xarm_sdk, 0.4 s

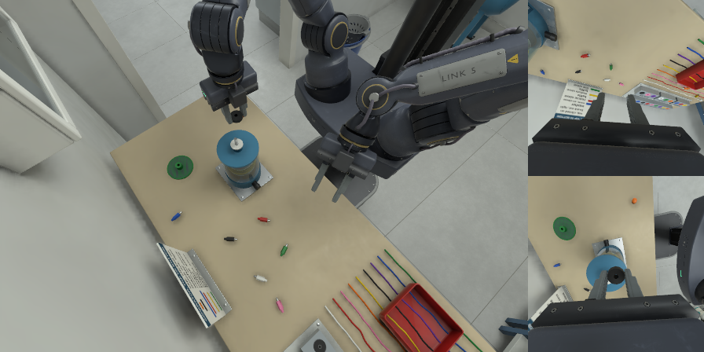R 451 -110 249, 0 0 -100, -99 11 0, 30. L 401 165 207, 60 23 -77, -36 93 0, 41. Base. Camera 619 238 746, -22 -33 -92, -79 62 -3
right.set_servo_cartesian([451.0, -110.3, 249.2, -180.0, 0.2, -96.3])
right.set_gripper_position(232)
left.set_servo_cartesian([400.6, 165.3, 206.8, -179.9, 39.7, -158.7])
left.set_gripper_position(313)
base.move(0.0, 0.0, 0.0)

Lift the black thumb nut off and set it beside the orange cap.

right.set_servo_cartesian([418.6, -144.8, 228.0, -180.0, 0.3, -114.3])
right.set_gripper_position(0)
left.set_servo_cartesian([400.8, 165.5, 206.8, -179.9, 39.7, -158.7])
base.move(0.1, 0.0, 0.0)
